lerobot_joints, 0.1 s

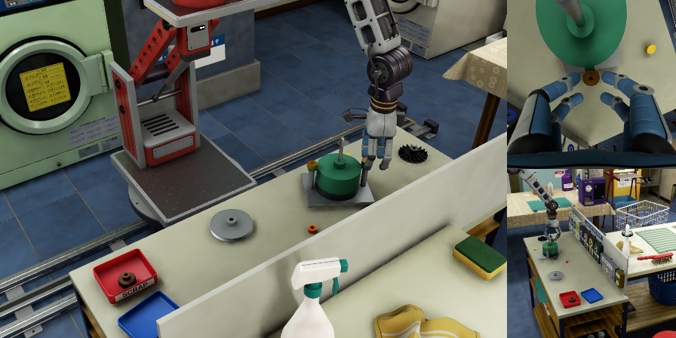R joints -9 69 77 1 34 -134, 823 103 97, 0 0 -100, -80 60 1, 30, tips 18 -23 147, 18 23 147, -18 22 146, -18 -22 146. Torso joints 565. Base. Camera 1548 -766 911, -65 45 -61, 57 82 0
{"j1.pos": -9.0, "j2.pos": 69.1, "j3.pos": 76.9, "j4.pos": 0.6, "j5.pos": 34.0, "j6.pos": -134.4, "grip.pos": 24, "thumb_x.pos": 18.1, "thumb_y.pos": -23.1, "thumb_z.pos": 146.8, "index_x.pos": 18.4, "index_y.pos": 22.9, "index_z.pos": 146.7, "middle_x.pos": -18.4, "middle_y.pos": 21.8, "middle_z.pos": 146.0, "ring_x.pos": -18.4, "ring_y.pos": -21.6, "ring_z.pos": 146.2, "t1.pos": 565.3, "forward.pos": 0.0, "left.pos": 0.0, "turn_left.pos": 0.0}

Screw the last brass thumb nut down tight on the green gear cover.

{"j1.pos": -9.4, "j2.pos": 68.5, "j3.pos": 78.6, "j4.pos": 0.5, "j5.pos": 33.0, "j6.pos": -159.7, "grip.pos": 16, "thumb_x.pos": 18.1, "thumb_y.pos": -17.2, "thumb_z.pos": 146.8, "index_x.pos": 18.4, "index_y.pos": 17.8, "index_z.pos": 146.7, "middle_x.pos": -18.4, "middle_y.pos": 17.6, "middle_z.pos": 147.0, "ring_x.pos": -18.4, "ring_y.pos": -17.4, "ring_z.pos": 147.2, "t1.pos": 565.3, "forward.pos": 0.0, "left.pos": 0.0, "turn_left.pos": 0.0}
